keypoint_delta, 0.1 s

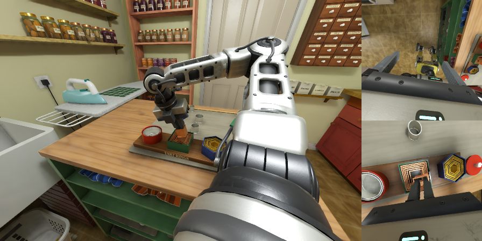R 1 261 394, 35 91 21, 92 -29 -27, 10. L -367 -71 -69, 0 100 0, 51 0 86, 110. Base. Head -59 30. Camera 385, 0 49 87, 100 0 0

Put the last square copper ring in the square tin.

R501503502495502501503500498 L500500500 B500500500 E500500
